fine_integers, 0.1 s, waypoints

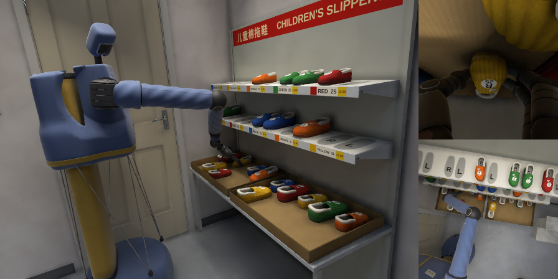R 891 173 36, 66 8 -74, -11 99 0, 63, tips 0 -43 176, 15 43 178, -15 42 178. Base. Camera 171 -1548 729, 27 93 -26, 95 -31 -9
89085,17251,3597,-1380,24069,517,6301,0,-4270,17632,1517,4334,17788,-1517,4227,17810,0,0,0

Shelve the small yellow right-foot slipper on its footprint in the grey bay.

89165,17180,9554,-1535,24089,575,4834,0,-2399,17249,1517,2840,17594,-1517,2731,17517,-4,-5,-6
